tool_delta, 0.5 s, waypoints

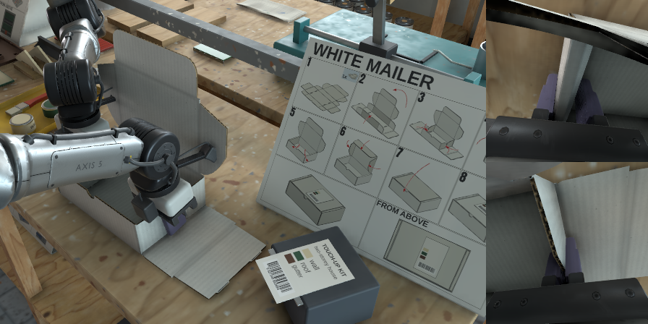R -120 583 579, 12 98 13, 76 0 -65, 3. L -285 569 718, 1 100 1, 77 -1 -64, 28. Base. Camera 604, 0 62 79, 100 0 0

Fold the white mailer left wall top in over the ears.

R499499502500500500497 L501490502501499500481 B500500500
